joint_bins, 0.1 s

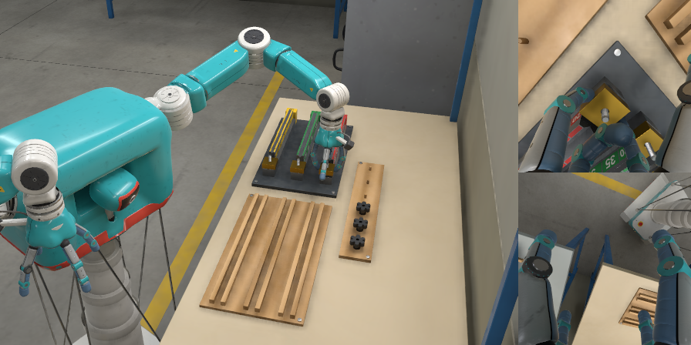R joints 115 81 -76 109 123 -105 -34, 375 -294 1145, 0 -1 -100, 0 100 -1, 126, tips 0 -73 123, 72 0 123, 0 72 123, -72 0 123. L joints 82 107 -91 99 -71 73 -58, 375 559 923, 3 -7 -100, 44 -90 7, 72, tips 0 102 102, 25 0 128, 0 17 79, -25 0 128. Torso joints 385. Base. Camera 1140 -657 1871, -53 63 -56, 77 64 0

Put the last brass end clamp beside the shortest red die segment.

128 128 128 128 128 128 128 255 128 128 128 128 128 128 128 128 128 128 128 128 127 128 128 128 128 126 128 145 128 128 128 128 128 128 128 128 128 128 128 128 128 128 128 128
